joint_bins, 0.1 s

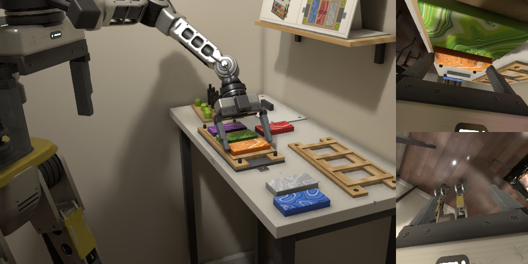R joints 115 56 -94 122 -69 97 -114, 348 -205 295, 0 0 -100, 0 -100 0, 110. L joints 70 80 -103 94 -57 32 -63, 433 370 38, 39 -46 -80, 76 65 0, 110. Torso joints 453. Base. Camera 701 -591 465, -36 86 -37, 93 37 -5

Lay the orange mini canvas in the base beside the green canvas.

128 128 128 128 128 128 128 255 129 129 128 129 127 129 129 255 128 128 128 128
